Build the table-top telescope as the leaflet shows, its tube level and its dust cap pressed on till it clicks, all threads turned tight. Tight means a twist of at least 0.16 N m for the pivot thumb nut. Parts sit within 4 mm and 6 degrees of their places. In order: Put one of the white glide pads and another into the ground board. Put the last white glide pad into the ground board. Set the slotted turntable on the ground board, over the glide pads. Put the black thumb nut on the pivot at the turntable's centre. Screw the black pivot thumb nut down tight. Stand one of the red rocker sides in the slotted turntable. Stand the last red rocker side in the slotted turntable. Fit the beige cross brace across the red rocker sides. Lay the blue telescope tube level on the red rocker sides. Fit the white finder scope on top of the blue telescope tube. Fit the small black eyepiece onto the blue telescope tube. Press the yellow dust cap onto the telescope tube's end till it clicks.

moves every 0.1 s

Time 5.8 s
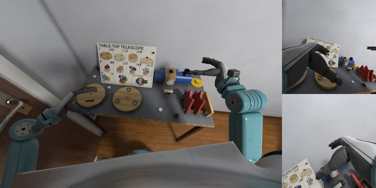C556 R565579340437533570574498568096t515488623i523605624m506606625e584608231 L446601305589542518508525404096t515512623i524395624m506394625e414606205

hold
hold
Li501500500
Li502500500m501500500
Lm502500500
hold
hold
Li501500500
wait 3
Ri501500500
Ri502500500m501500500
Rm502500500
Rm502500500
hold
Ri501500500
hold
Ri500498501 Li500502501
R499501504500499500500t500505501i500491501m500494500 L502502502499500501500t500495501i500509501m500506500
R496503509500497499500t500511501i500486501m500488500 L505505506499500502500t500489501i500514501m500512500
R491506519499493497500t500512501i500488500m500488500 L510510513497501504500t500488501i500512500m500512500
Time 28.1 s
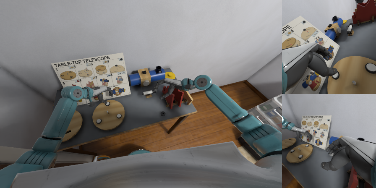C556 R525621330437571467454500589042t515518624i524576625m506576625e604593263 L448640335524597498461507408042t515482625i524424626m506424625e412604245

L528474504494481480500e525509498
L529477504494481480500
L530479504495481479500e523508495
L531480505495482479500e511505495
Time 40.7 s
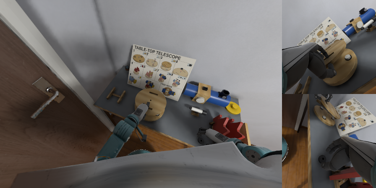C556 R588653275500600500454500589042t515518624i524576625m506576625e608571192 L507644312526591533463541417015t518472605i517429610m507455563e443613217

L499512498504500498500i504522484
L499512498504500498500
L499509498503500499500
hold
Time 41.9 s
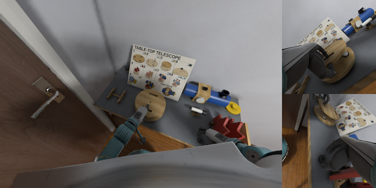C556 R588653275500600500454500589042t515518624i524576625m506576625e608571192 L507649311528589536463545418016t517473606i517429609m507455563e443612216

L500500501500501500500
hold
hold
hold
L500499499499500499500
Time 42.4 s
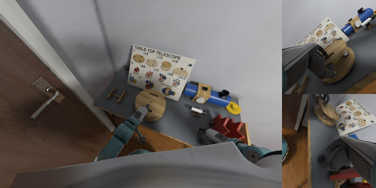C556 R588653275500600500454500589042t515518624i524576625m506576625e608571192 L507649312528589536463544418016t517473606i517429609m507455563e442613216

L500499499498499498500i505522484
L500499500497499498500
L500500499497499498500
hold
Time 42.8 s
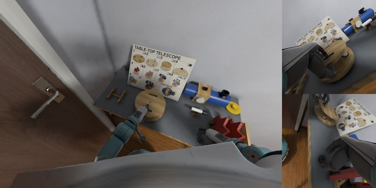C556 R588653275500600500454500589042t515518624i524576625m506576625e608571192 L507649311529590532464541416016t517473606i517429609m507455563e442613217

L500499500
hold
hold
L500501501499500500500
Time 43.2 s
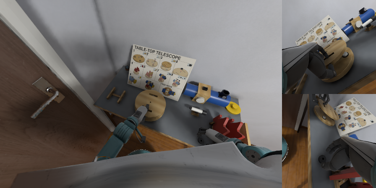C556 R588653275500600500454500589042t515518624i524576625m506576625e608571192 L507649311530590532465541416016t517473606i517429609m507455563e442613217

L500503501498499500500
L500504501
L499504500500500500500
L499503500
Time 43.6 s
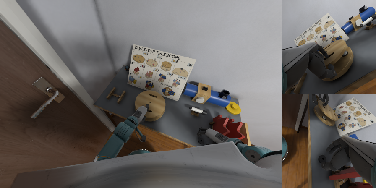C556 R588653275500600500454500589042t515518624i524576625m506576625e608571192 L507651311529591529466539414016t517473606i517429609m507455563e442613218

L500502500
L500501500501500500500
hold
hold
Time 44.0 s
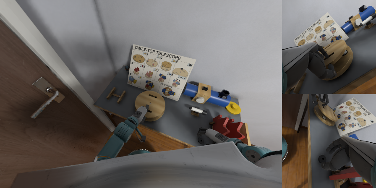C556 R588653275500600500454500589042t515518624i524576625m506576625e608571192 L507652311529591530465539415016t517473606i517429609m507455563e442613218

hold
L500502500
L501506500
L501508500
